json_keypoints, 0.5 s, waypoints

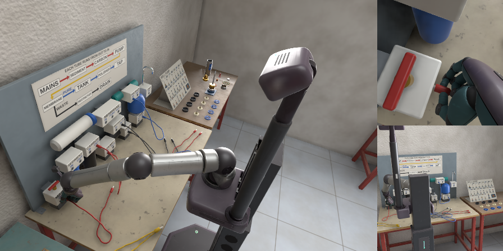R 712 262 63, 38 45 -81, -5 -86 -50, 0, tips 14 41 102, 18 62 107, 6 45 62, -10 44 55, -22 42 51. Base. Camera 45 754 1161, 19 -76 -62, -93 -34 14
{"arm": {"points": [666.5, 208.8, 160.0, 712.2, 271.0, 67.6, 711.2, 253.7, 57.6], "thumb": [13.6, 40.8, 102.4], "index": [17.9, 62.3, 107.0], "middle": [6.2, 45.0, 62.4], "ring": [-10.1, 43.7, 55.4], "little": [-22.1, 41.6, 50.8]}, "base": [0.0, 0.0, 0.000]}

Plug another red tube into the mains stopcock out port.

{"arm": {"points": [667.6, 208.8, 160.4, 713.4, 271.7, 68.5, 712.4, 254.5, 58.4], "thumb": [13.2, 39.7, 102.4], "index": [17.9, 63.1, 107.1], "middle": [6.2, 44.9, 62.5], "ring": [-10.2, 43.8, 55.1], "little": [-21.6, 41.5, 51.1]}, "base": [0.5, 0.0, -0.001]}
